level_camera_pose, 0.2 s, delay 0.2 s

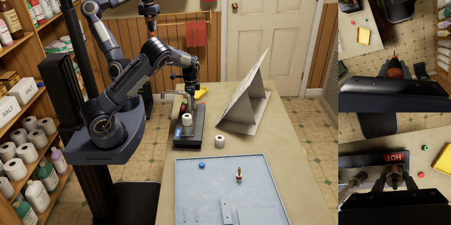R 40 773 1200, 0 100 0, 16 0 99, 50. L -148 486 1567, 0 100 -1, -90 1 43, 29. Base. Camera 867, -6 57 82, 100 10 0
R510693550500600500516500599050 L463622642500600499410501543029 B500500500

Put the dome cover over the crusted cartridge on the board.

R510682550500600500516500599041 L463622642500600499410501543000
